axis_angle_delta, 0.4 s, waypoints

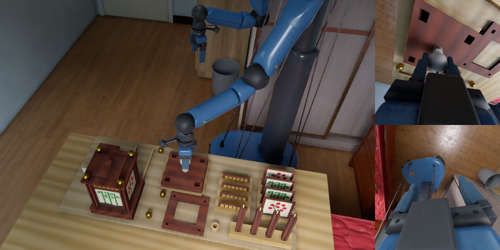R 310 -225 983, 1 0 -100, 0 -100 0, 94. L 566 306 866, 0 -1 -100, 30 95 -1, 42. Base. Camera 829 1082 1940, -23 -65 -72, -94 33 0

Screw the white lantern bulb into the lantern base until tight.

right position: 0.0 0.0 0.0
left position: 0.0 0.1 -0.1; rotation: 0.00 -0.01 -1.00 53.1; gripper: 4.0
base: 0.0 0.0 0.0
